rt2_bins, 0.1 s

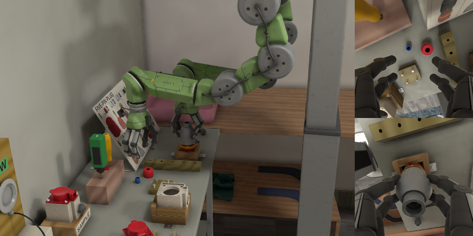R 375 -35 878, 0 0 -100, 99 -11 0, 43, tips 19 -29 146, 18 29 145, -18 29 146, -18 -29 146. L 477 200 909, 0 0 -100, -32 -95 0, 62, tips 18 39 146, 18 -39 146, -18 -39 146, -18 39 146. Base. Camera -68 1493 1582, 28 -89 -37, -96 -28 -4

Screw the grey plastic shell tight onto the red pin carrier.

0 128 128 128 127 128 129 199 129 117 130 127 144 133 127 144 133 127 113 133 128 128 128 128 128 128 128 128 128 128 128 128 128 128 128 128 128 128 128 128 128 128
